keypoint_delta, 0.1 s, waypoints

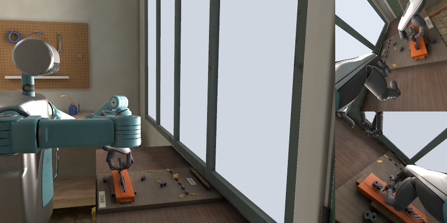R -176 386 1118, 4 100 6, 97 -5 23, 1, tips 18 34 107, 19 56 108, 7 44 68. L -159 343 1307, 0 100 0, -75 0 66, 15, tips 17 -25 106, 17 -68 108, 6 -43 74. Base. Camera 445, 0 13 99, 100 -1 0

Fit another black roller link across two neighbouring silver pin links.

R503503493498498515490498513t500501499i500497498m500500500 L500499500498500503505500498t500500500i500500500m500500501 B500500500
